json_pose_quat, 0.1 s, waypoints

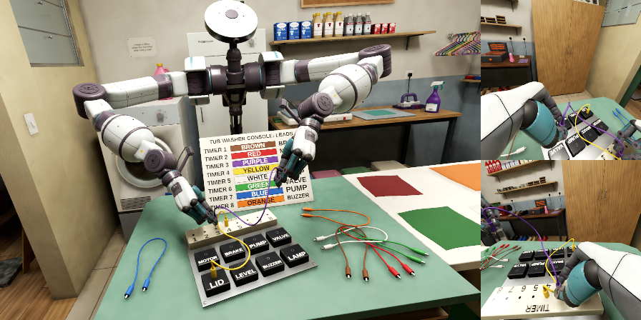R 722 -164 79, 0 62 -79, 100 -2 -1, 0, tips 21 45 153, 24 71 155, 9 56 79. L 776 43 217, 1 -57 -82, -100 1 -1, 0, tips 21 -44 152, 24 -71 155, 9 -56 79. Base. Camera 1442 -127 536, -93 8 -35, 11 99 -7
{"right": {"position": [0.722, -0.164, 0.079], "rotation": [0.231, -0.675, -0.662, -0.230], "gripper": 0.000, "thumb": [0.021, 0.045, 0.153], "index": [0.024, 0.071, 0.155], "middle": [0.009, 0.056, 0.079]}, "left": {"position": [0.776, 0.043, 0.217], "rotation": [0.207, 0.671, -0.679, 0.215], "gripper": 0.000, "thumb": [0.021, -0.044, 0.152], "index": [0.024, -0.071, 0.155], "middle": [0.009, -0.056, 0.079]}, "base": [0.000, 0.000, 0.000]}

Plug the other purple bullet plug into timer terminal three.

{"right": {"position": [0.721, -0.166, 0.071], "rotation": [0.222, -0.682, -0.664, -0.210], "thumb": [0.023, 0.064, 0.146], "index": [0.027, 0.052, 0.147]}, "left": {"position": [0.777, 0.043, 0.217], "thumb": [0.025, -0.063, 0.146], "index": [0.027, -0.053, 0.147]}, "base": [0.000, -0.001, 0.000]}
